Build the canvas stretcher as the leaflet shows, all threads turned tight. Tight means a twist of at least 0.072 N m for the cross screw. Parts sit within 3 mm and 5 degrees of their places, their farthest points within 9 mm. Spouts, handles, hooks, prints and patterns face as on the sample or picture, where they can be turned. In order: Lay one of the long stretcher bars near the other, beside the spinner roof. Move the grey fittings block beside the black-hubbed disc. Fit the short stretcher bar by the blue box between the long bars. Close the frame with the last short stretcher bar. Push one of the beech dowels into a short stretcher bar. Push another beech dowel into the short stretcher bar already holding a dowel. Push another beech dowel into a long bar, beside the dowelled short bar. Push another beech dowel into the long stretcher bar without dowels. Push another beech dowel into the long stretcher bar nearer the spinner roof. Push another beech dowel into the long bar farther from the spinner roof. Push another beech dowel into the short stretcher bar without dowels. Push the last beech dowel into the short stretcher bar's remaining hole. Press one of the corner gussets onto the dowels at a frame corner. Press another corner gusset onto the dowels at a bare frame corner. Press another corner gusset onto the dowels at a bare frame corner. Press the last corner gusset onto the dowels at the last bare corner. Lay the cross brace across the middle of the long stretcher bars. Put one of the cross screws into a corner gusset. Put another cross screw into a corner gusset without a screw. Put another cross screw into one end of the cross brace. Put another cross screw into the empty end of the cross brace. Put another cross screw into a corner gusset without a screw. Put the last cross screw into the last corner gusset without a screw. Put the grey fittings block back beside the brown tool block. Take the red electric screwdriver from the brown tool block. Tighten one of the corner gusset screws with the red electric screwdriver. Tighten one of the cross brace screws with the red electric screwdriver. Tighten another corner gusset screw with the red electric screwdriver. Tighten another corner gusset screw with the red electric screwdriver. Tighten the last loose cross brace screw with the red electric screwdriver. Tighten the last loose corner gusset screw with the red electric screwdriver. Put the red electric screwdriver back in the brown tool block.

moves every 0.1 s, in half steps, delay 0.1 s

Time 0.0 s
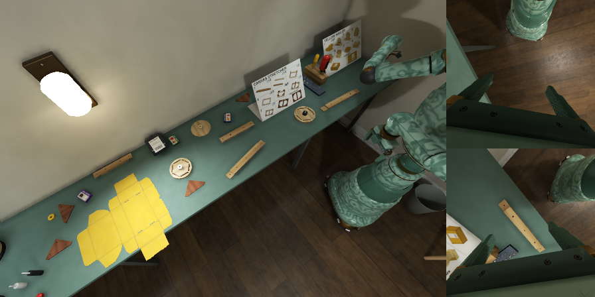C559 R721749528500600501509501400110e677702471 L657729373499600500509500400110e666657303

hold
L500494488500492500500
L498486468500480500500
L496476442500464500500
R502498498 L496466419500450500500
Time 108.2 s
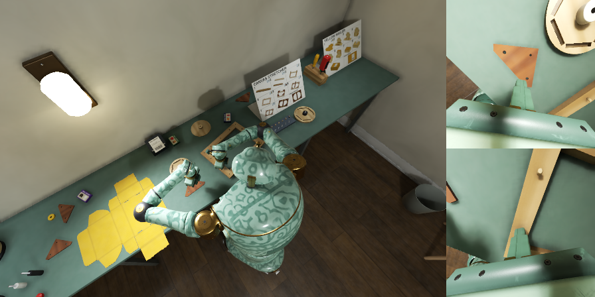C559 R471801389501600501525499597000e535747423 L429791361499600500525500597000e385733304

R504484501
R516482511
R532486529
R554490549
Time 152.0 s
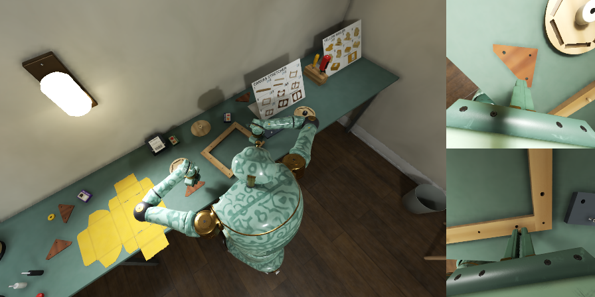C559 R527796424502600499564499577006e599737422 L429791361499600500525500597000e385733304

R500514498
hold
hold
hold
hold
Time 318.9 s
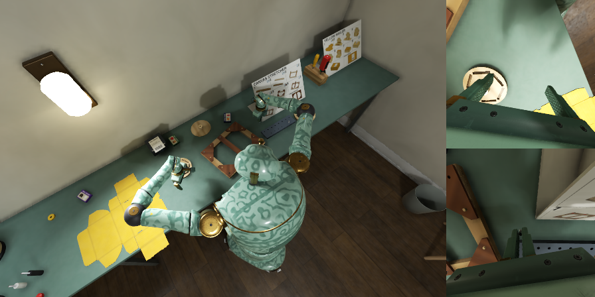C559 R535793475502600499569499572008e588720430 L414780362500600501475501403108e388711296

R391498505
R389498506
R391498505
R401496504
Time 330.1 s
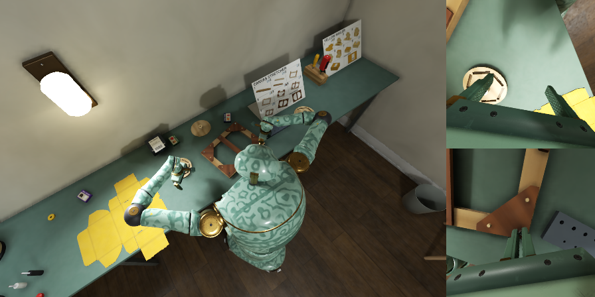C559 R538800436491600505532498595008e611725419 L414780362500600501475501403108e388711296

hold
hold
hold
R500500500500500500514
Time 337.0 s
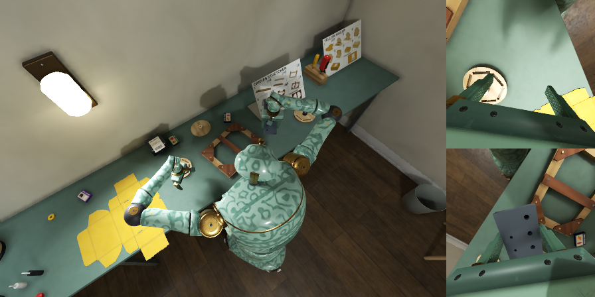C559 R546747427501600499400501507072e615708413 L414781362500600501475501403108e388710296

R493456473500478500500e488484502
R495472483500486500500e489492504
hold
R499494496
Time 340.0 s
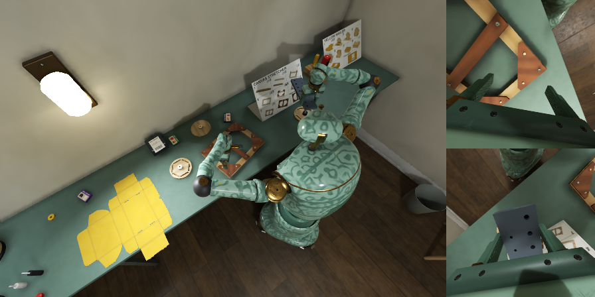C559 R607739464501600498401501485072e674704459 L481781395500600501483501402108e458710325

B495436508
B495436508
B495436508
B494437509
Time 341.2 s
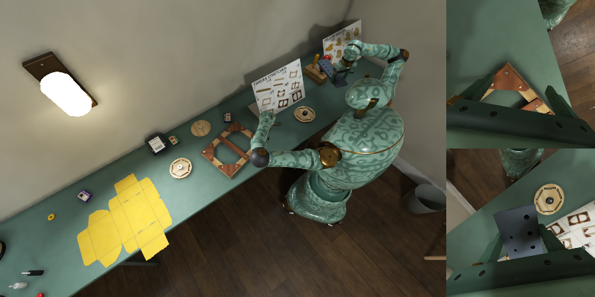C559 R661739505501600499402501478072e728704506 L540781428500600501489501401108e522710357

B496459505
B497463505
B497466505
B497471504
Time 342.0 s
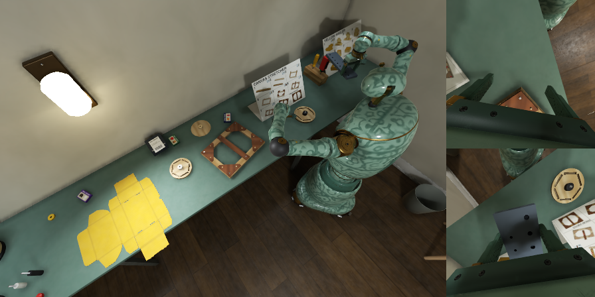C559 R679739521501600499403501476072e748704524 L561780441500600501492501400108e545710371

B499493501
hold
hold
hold
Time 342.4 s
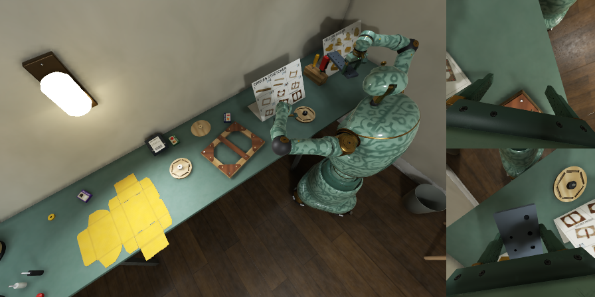C559 R681739523501600499403501475072e750704527 L563780442500600501492501400108e548710372

R485508507502494500500
R468522516502486500500
R450540527502480500500
R439552535502474502500
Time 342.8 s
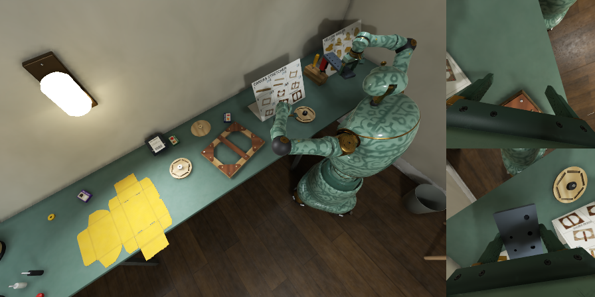C559 R676743525502600499405502469072e747703528 L562780442500600501492501400108e548710372

R440566541502474502500
R447576542502480502500
R457584542502486502500
R467588543502490502500
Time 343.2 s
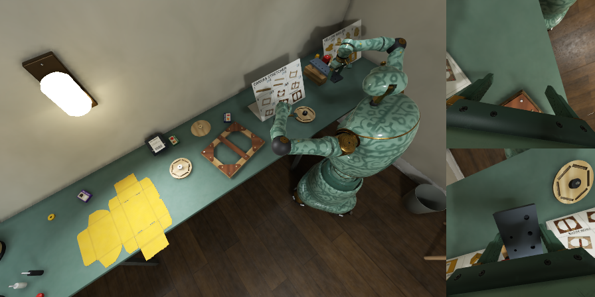C559 R665758534502600499411502454072e737705533 L562780442500600501492501400108e548710372

R475590543502494502500
R481594542500496502500
R481594542500496502500
R483594542502494502500
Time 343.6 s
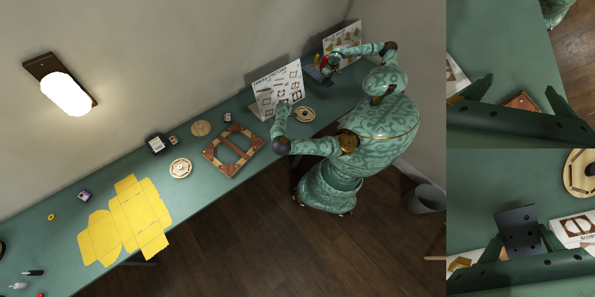C559 R660777542502600499414501449072e731712536 L562780442500600501492501400108e548710372

R486594537
R490590532502498502500
R496576525
R499558516
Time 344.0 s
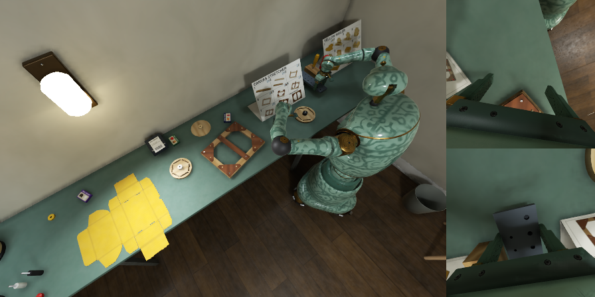C559 R657797550502600499415501447072e725720538 L562780442500600501492501400108e548710372

R501542508502500502500e490512502
R500532502
R500524500
R502518500
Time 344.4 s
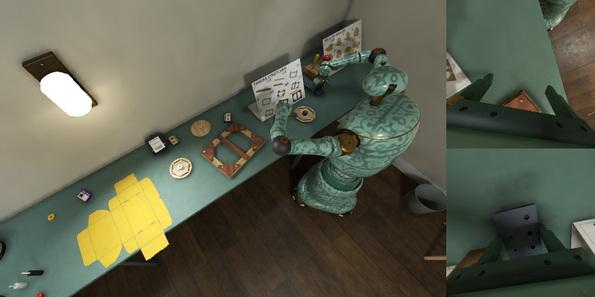C559 R657806551502600500415501447072e723724539 L562780442500600501492501400108e548710372

R500510500
R500502500
hold
hold
R500498500
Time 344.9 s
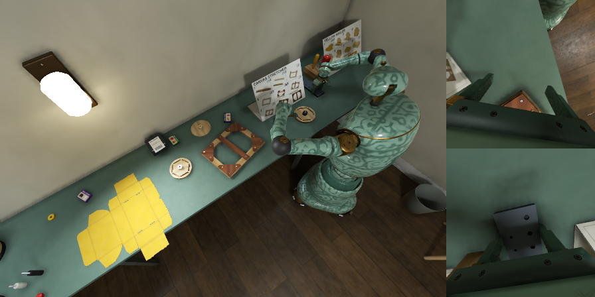C559 R657807551502600500415501447072e723725539 L562781442500600501492501400108e548710372

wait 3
R500500500500500500516
hold
hold
R502498498
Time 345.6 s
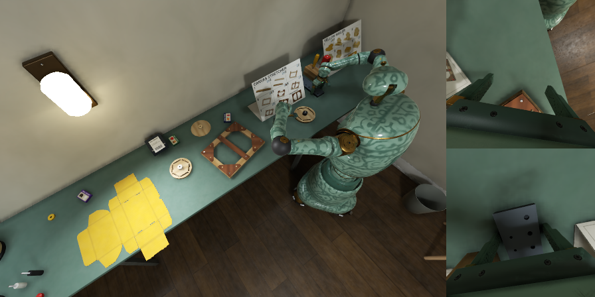C559 R657807551501600500415501447088e722725539 L562780442500600501492501400108e548710372

hold
hold
hold
R502478500
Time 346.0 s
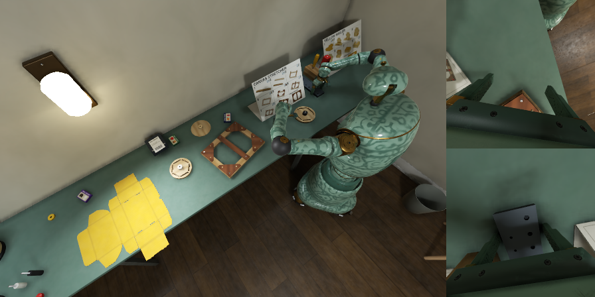C559 R657807551501600500415501447088e723725539 L562780442500600501492501400108e548710372

R502456502500508500500
R503436506500534500500
R503430508500562500500
R501424508500578500500
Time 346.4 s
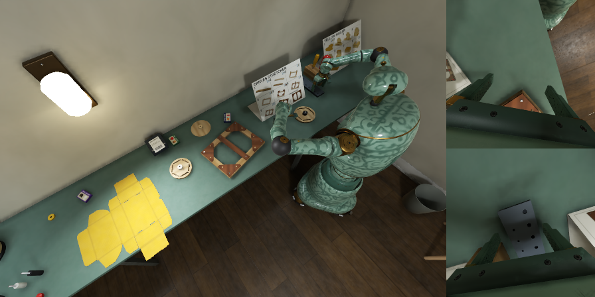C559 R657798552501600500408501461088e724722539 L562780442500600501492501400108e548710372

R501422508500582500500
R504422509500582500500
R506424509500582500500
R504424509500582500500
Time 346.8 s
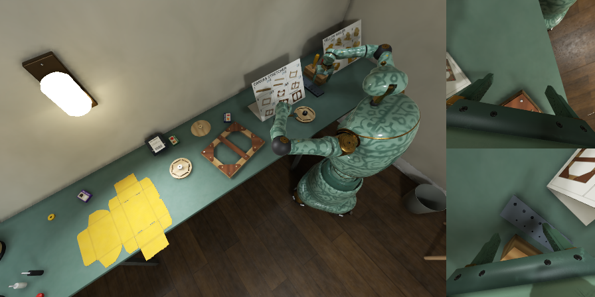C559 R658782554502600500402501519088e727717538 L562781442500600501492501400108e548710372

R504422509500582500500
R504420509500580500500
R504418511500582500500
R504418513500582500500
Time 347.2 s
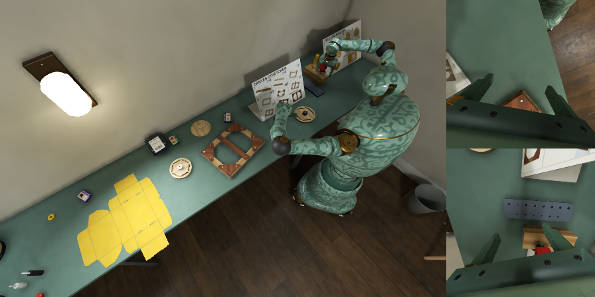C559 R658766556502600500429501571088e728712537 L562781442500600501492501400108e548710372

R505418517500582500500
R508428523500582500500
R509438527500582500500
R510452533500582500500
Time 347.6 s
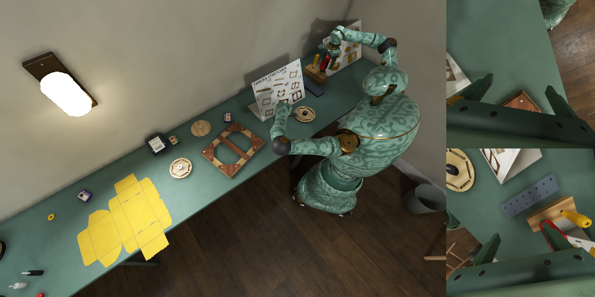C559 R660750561502600499482501598088e726706536 L562780442500600501492501400108e548710372

R511462537502582500500
R514474542502580500500
R517484550500580500500
R522494565500580500500
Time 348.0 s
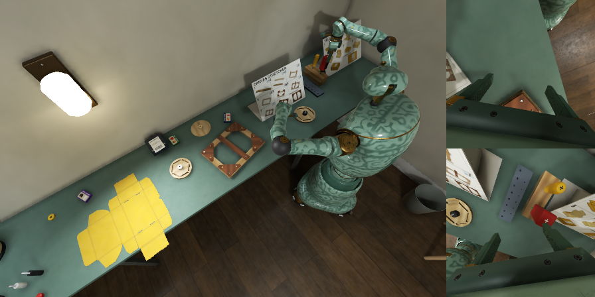C559 R662742569502600500540500592088e724703535 L562780442500600501492501400108e548710372

R524500577502578500500
R519506560502570500500
R512510534502558500500
R506516513502534500500
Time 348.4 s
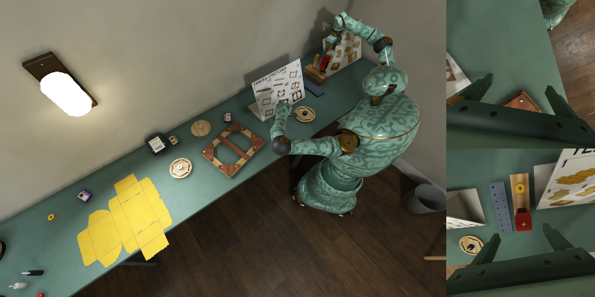C559 R666743582502600499581499558088e719704536 L562781442500600501492501400108e548710372

R503520504
R500514500
R500504500500500500500
hold
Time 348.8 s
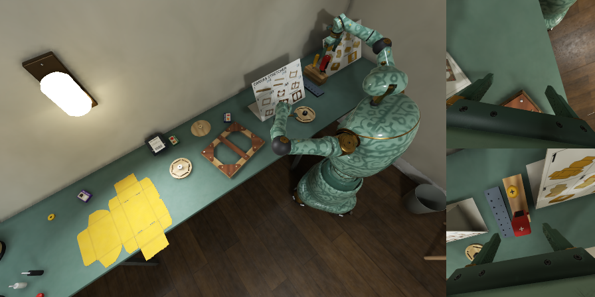C559 R666746583502600500587499549088e719706536 L562780442500600501492501400108e548710372

hold
R502500498500500500472
hold
hold
R500498500
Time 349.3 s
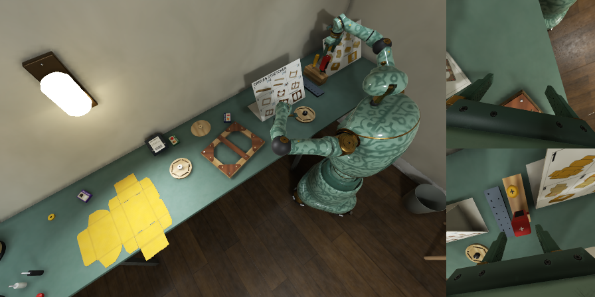C559 R667746583502600499587499549060e719706536 L562780442500600501492501400108e548710372

hold
hold
hold
R504522497500496500500
R505546495
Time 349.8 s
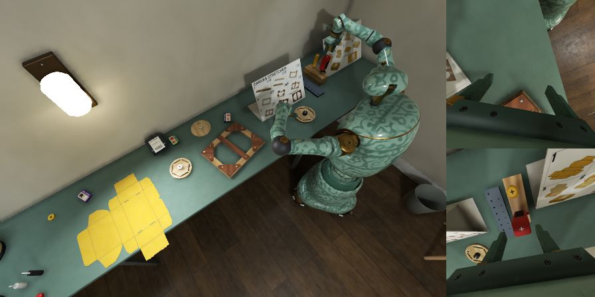C559 R666746583502600499587499549060e719706536 L562780442500600501492501400108e548710372

R506564497500496500500
R502570500
R500572498
R502568498
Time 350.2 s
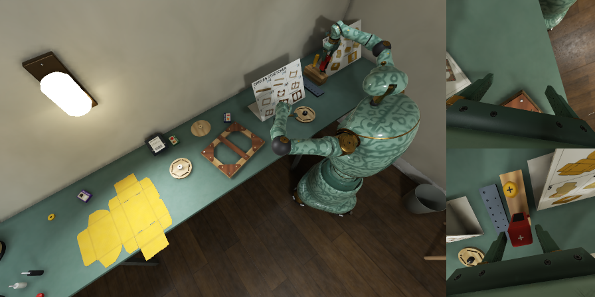C559 R667758582502600499586498552060e722712538 L562780442500600501492501400108e548710372

R502550500
R502532500
R500514498
hold
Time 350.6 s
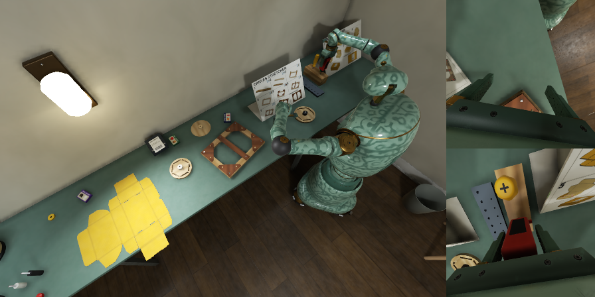C559 R667769582502600499586499552060e724718538 L562780442500600501492501400108e548710372

hold
hold
R502500500500500500460
R502500500500500500460
R502498500500500500460
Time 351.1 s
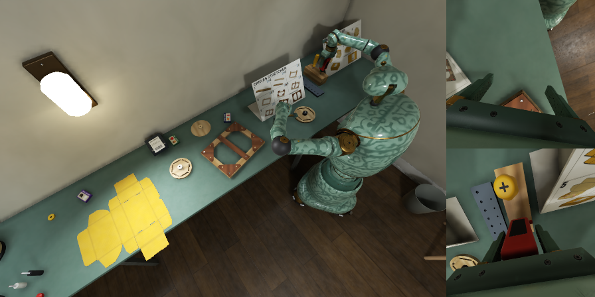C559 R667770582502600499586499552055e724718538 L562780442500600501492501400108e548710372

R502498500500500500490
R502498500500500500490
R502498500502500500490
hold
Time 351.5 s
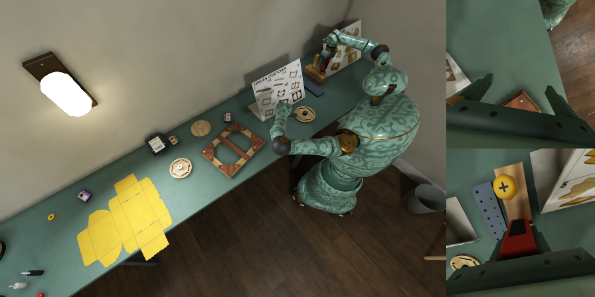C559 R667770582502600499585499552042e724718538 L562781442500600501492501400108e548710372

hold
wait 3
R500476500
R500450500
R500420500
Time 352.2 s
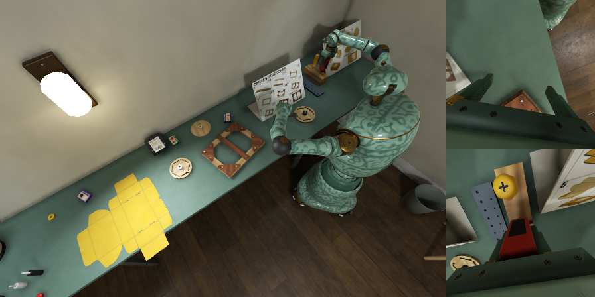C559 R667769582502600499586499552042e724718538 L562781442500600501492501400108e548710372

R502400498
R508388490
R517388481500500500500
R525394471
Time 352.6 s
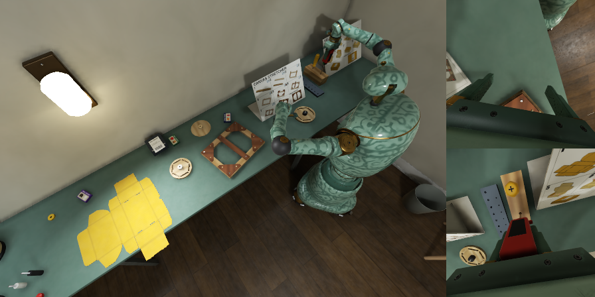C559 R668750582502600500586499552042e722708537 L562781442500600501492501400108e548710372

R528394466
R530394466
R530398466
R527410469
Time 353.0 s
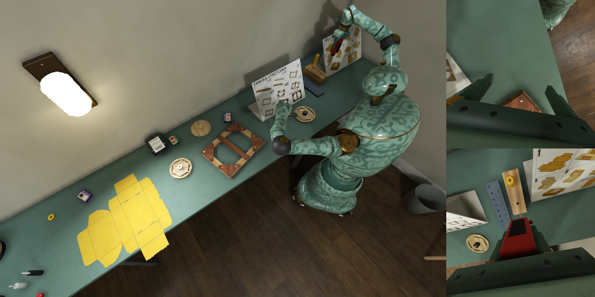C559 R673729576502600500586499551042e726697533 L562781442500600501492501400108e548710372

R522422474
R515444483
R508466488
R505484495
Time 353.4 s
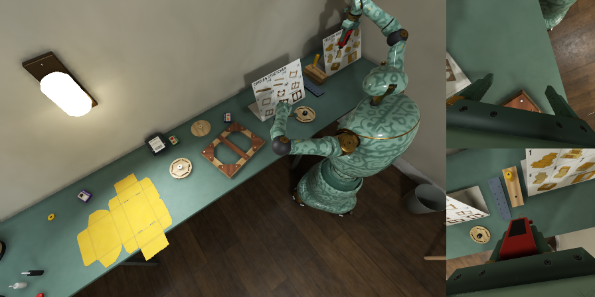C559 R678713571502600500586499551042e727688528 L562780442500600501492501400108e548710372

hold
hold
hold
B500502500
B502506501
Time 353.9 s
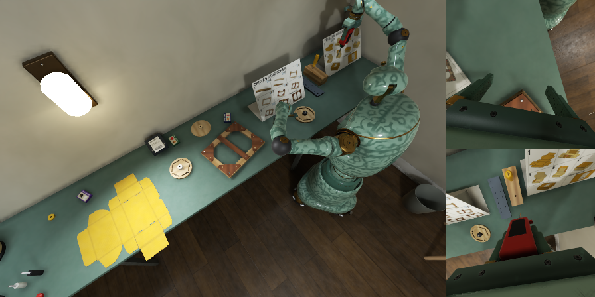C559 R678711571502600500586499551042e727687527 L562780442500600501492501400108e548710372

R499496496 B504513502
B506521504
B507529505
B509536506
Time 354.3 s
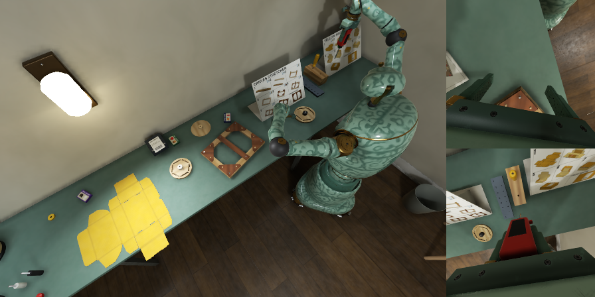C559 R673712568502600499586499552042e721687525 L558780439500600501493501400108e544710369

B511542507
B513547508
B514553509
B515557510
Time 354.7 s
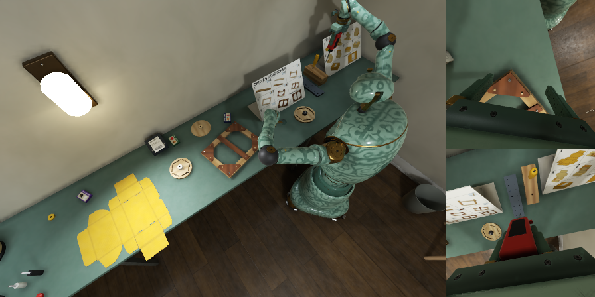C559 R654712560502600499584499554042e704687517 L542780428500600501495501400108e529710358

B516563511
B517566512
B517569512
B518571512
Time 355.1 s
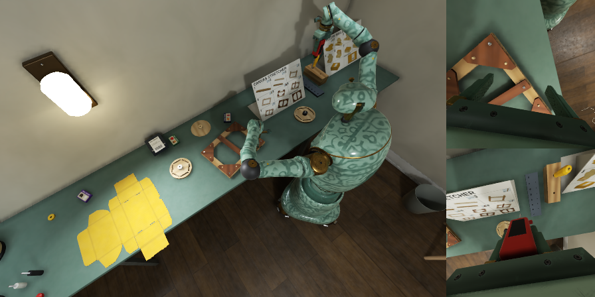C559 R626711546502600500583499556042e677687505 L518780411500600501498501400108e507710341

B519572512
B519572512
B518572512
B518572513
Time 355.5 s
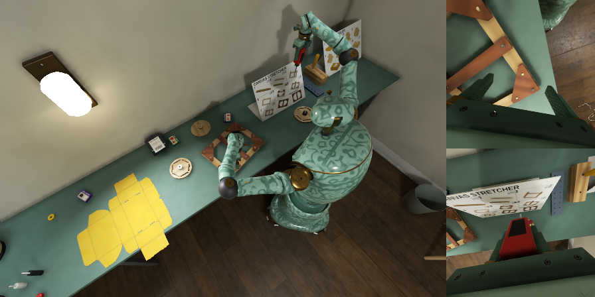C559 R593711529502600500581499559042e646687490 L490781390500600501501501400108e482710319

B518570513
B518567512
B517564511
B515560510
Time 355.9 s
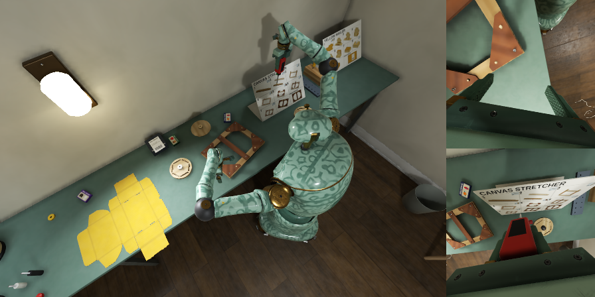C559 R562711511502600500579499562042e616687474 L464781369500600501505501400108e459710298

B514556509
B513551509
B512545508
B510539507
